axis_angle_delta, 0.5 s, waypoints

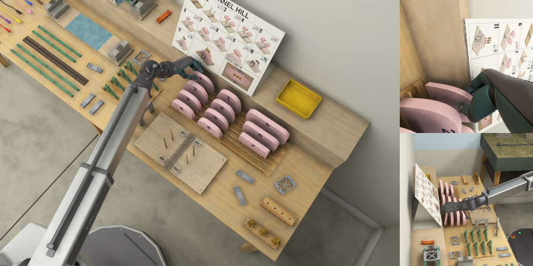R 946 211 106, 29 -65 -70, 95 24 17, 10, tips 15 34 122, 21 60 122, 5 59 123, -13 58 119, -28 57 108. Base. Camera 381 -296 1386, 27 23 -93, 66 -76 0

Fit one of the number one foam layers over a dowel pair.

position: -4.0 -0.1 9.4; rotation: -0.75 0.55 0.37 14.9; gripper: 0.0; thumb: 0.1 1.5 -0.6; index: 0.0 -0.6 -0.1; middle: 0.0 -0.6 -0.2; ring: 0.0 -0.2 -0.1; little: 0.0 -0.2 0.0
base: 0.0 0.0 0.0
